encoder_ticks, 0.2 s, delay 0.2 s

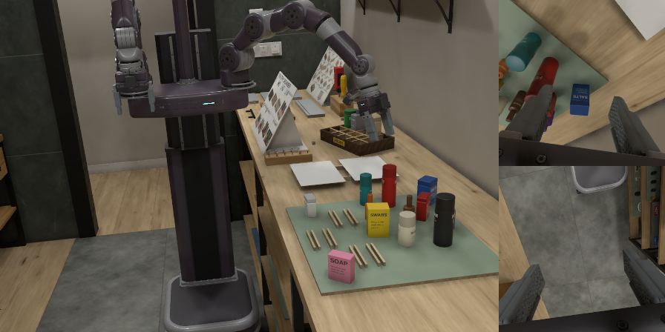R joints -5 -11 26 124 0 41 5, 307 -165 316, 0 0 -100, 0 100 0, 94. L joints 47 46 19 66 8 29 -21, 465 596 201, 28 19 -94, -54 84 1, 68. Torso joints 858. Base. Camera 2012 41 705, -94 8 -34, 11 99 -7
1990,1923,2342,3463,2048,2512,2106,94,2580,2576,2261,2804,2144,2383,1809,68,858,0,0,2048

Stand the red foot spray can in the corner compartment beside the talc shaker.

1990,1923,2342,3463,2048,2512,2106,94,2494,2777,2145,2576,2100,2510,1915,68,858,0,0,2048
